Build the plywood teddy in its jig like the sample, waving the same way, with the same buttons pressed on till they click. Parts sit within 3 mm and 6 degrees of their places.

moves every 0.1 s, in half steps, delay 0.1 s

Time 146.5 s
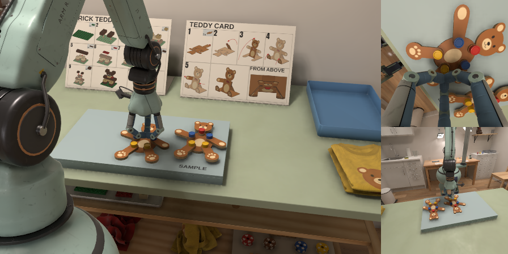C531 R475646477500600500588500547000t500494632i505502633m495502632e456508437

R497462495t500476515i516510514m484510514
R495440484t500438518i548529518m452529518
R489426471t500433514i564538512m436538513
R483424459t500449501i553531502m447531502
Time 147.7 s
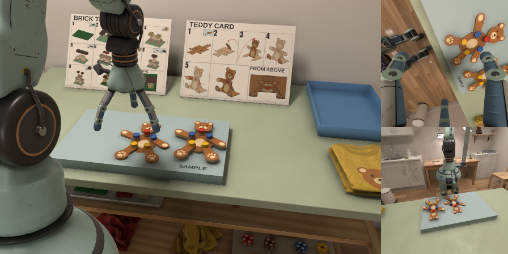C531 R466619456500600500588500547142t500417646i571541647m429541647e443488408

hold
R500500500
hold
hold
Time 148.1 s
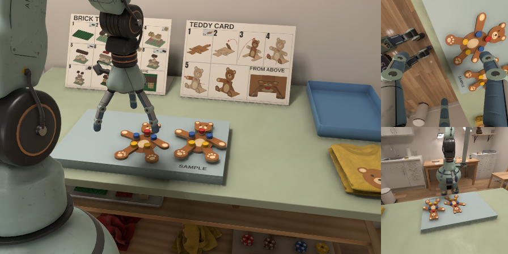C531 R467619456500600500588500547142t500418647i571541647m429541647e444488408

hold
hold
hold
hold
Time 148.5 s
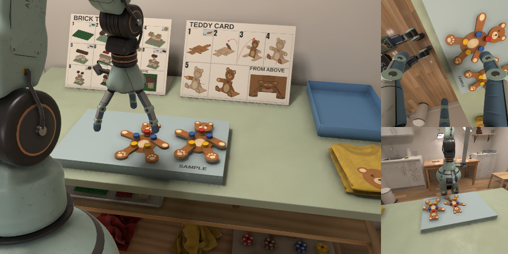C531 R467619456500600500588500547142t500418647i571541647m429541647e444488408

hold
hold
hold
hold
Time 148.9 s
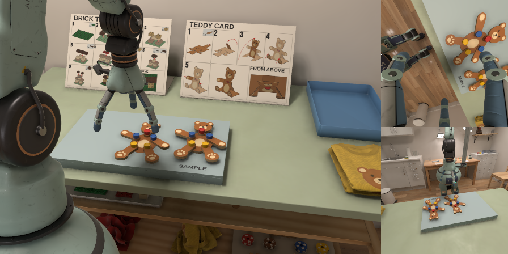C531 R467619456500600500588500547142t500418647i571541647m429541647e444488408

done
